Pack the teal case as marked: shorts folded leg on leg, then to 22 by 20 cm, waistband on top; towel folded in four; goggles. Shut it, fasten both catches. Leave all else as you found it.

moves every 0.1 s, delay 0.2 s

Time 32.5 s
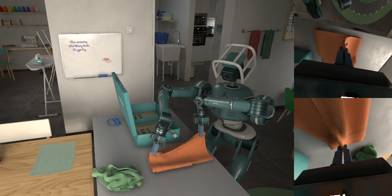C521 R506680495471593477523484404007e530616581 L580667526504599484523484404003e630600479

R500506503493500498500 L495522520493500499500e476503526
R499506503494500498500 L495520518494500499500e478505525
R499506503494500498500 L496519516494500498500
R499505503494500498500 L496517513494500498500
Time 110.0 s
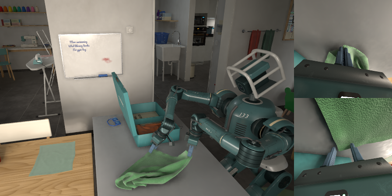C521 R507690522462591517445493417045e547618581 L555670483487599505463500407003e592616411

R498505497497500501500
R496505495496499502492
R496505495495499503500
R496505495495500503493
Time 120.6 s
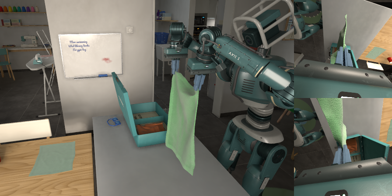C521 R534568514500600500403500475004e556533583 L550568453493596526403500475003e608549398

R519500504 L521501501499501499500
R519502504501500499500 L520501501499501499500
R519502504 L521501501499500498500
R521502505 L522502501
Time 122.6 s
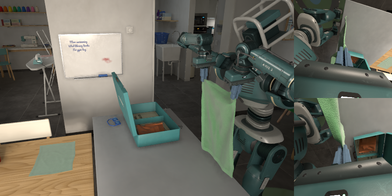C521 R574581523508600502404508475004e559534595 L591581459503596526404509475003e628555386

R478517494499500501500 L477517494500500501500
R480516495499500502500e496507498 L479516494500500502500
R480515496e497505497 L481516495
R481515495 L482516496499500501500
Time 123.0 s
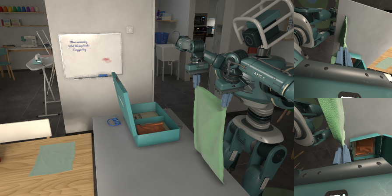C521 R563590520506600502404506474004e556540594 L580590456500597526403507475003e625559387

R482515496 L482515496
R484515496500501501500 L483514496
R485514496 L485514496500501501500
R486513496500500501500 L486514496
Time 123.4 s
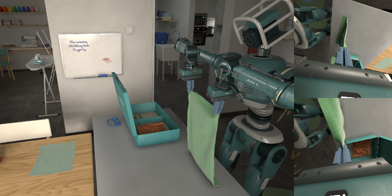C521 R556596519505600502403505474004e554542593 L573596455499597525403506475003e622561388

R486513497 L487514496500500501500
R487513497499500501500 L487513497
R488512497 L488512497499500501500
R493507498 L492508498
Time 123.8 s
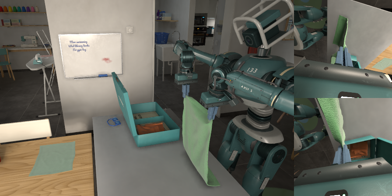C521 R549603517504600502403504475004e552546591 L566603453498597525403505475003e620564388

hold
R500500500
hold
hold
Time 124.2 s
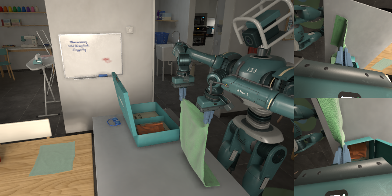C521 R546605517503600501403503475004e552547590 L563605452498597524403504475003e619565389

hold
hold
hold
hold
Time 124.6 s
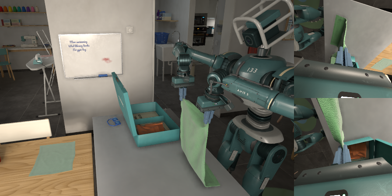C521 R546605517503600501403503475004e552547590 L563605452498597524403504475003e619565389

hold
hold
hold
hold
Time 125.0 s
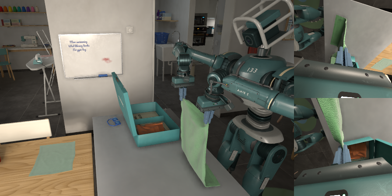C521 R546605517503600501403503475004e552547591 L563605452498597524403504475003e619565389

hold
hold
hold
hold
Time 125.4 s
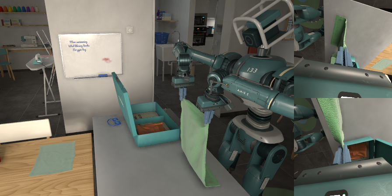C521 R546605517503600501403503475004e552547591 L563605452498597524403504475003e619565389

hold
hold
hold
hold
hold
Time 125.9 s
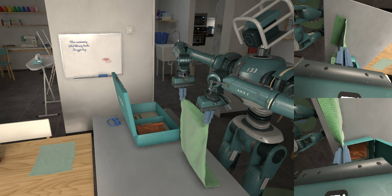C521 R546605517503600501403503475004e552547591 L563605452498597524403504475003e619565389

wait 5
R495505499 L495505499
R489510497 L489510497
R486513496 L486513496
R485513496 L486514497
R486514497 L486514497
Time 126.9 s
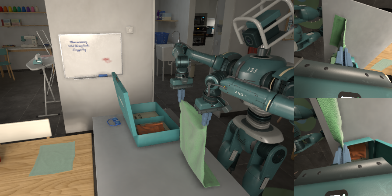C521 R544608516503600501403503475004e551549590 L560608452498597524403504475003e618566389

R485514497 L485515496e494503503
R484515496 L485515496e494503503
R484516496 L484516496e494504503
R483517496 L483518496
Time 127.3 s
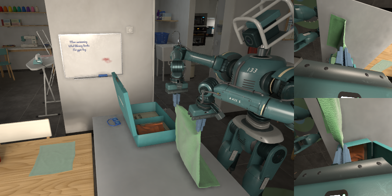C521 R537614514503600501403503475004e550552587 L554614450498597525403504475003e615568391

R482518496 L481518496
R480519495 L481519495
R480521495 L481521495
R482523495 L482523495
